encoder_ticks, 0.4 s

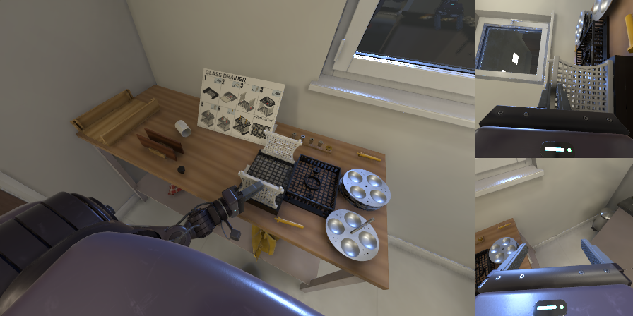R joints 67 122 -54 135 -56 -16 -47, 408 -499 358, 70 -34 -63, -43 -90 1, 110. L joints -15 56 -51 123 37 10 117, 412 104 163, 86 -51 5, 5 -2 -100, 11. Torso joints 781. Base. Head 27 50. Camera 116 33 668, 57 29 -77, 45 -89 0
2810,3440,1429,3589,1412,1866,1510,110,1881,2684,1467,3443,2473,2162,3385,11,781,0,0,2048,2350,2622

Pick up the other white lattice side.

2808,3434,1437,3585,1404,1867,1513,110,1895,2687,1448,3430,2472,2147,3394,0,779,0,0,2048,2350,2622
